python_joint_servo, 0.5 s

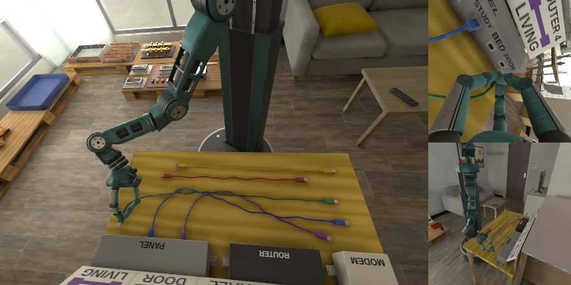R joints 21 32 66 49 -102 0, 647 -31 60, 74 42 -52, 65 -63 43, 5, tips 0 -14 152, 1 1 149, -14 8 151. Torso joints 568. Base. Camera 574 367 684, -42 -39 -82, -57 82 -10
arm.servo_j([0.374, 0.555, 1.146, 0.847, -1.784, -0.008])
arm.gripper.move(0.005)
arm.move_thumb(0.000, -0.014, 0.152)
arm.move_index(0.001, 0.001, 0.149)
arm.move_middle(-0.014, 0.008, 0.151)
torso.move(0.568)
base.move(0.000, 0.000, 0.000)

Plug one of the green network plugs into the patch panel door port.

arm.servo_j([0.349, 0.606, 1.011, 0.835, -1.731, -0.068])
arm.gripper.move(0.000)
arm.move_thumb(0.000, -0.004, 0.146)
arm.move_index(-0.005, -0.003, 0.144)
arm.move_middle(-0.001, -0.002, 0.143)
base.move(0.000, 0.000, 0.001)
